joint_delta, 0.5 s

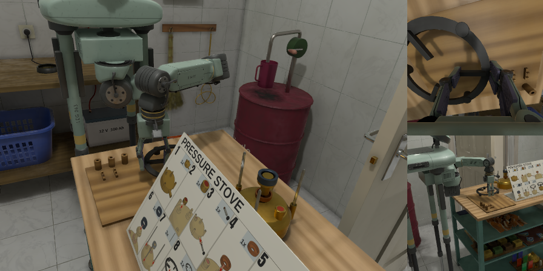R joints -75 103 71 133 67 95 -50, 549 27 74, 0 0 -100, -20 -98 0, 58. Torso joints 607. Base. Camera 1225 -196 563, -76 43 -49, 46 89 7

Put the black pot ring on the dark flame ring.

R485553407345423603649491 B500500500
